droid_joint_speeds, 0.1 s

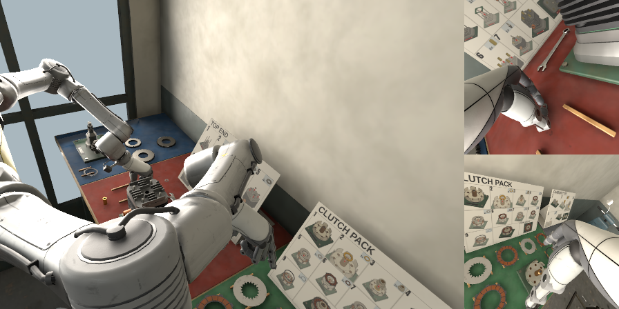R joints 114 94 -113 119 -109 85 -76, 504 -441 1171, 0 0 -100, 51 -86 0, 74, tips 9 -10 133, 16 112 134, 7 47 81, -11 43 71. L joints 54 64 -83 112 -147 38 -123, 516 196 854, 2 -1 -100, -87 50 -2, 0, tips 18 -40 123, 19 -63 124, 7 -47 76, -10 -43 68. Torso joints 821. Base. Camera 155 -748 1757, 53 62 -58, 80 -59 11

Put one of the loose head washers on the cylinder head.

[0.00, 0.00, 0.00, 0.00, 0.00, 0.00, 0.00, 0.29, 0.000, 0.000, 0.000, 0.000, 0.000, 0.000, 0.000, 0.000, 0.000, 0.000, 0.000, 0.000, 0.05, 0.05, 0.01, 0.07, 0.06, 0.04, -0.01, 1.00, 0.000, 0.000, 0.000, 0.000, 0.000, 0.000, 0.000, 0.000, 0.000, 0.000, 0.000, 0.000, 0.000, 0.000, 0.000, 0.00]
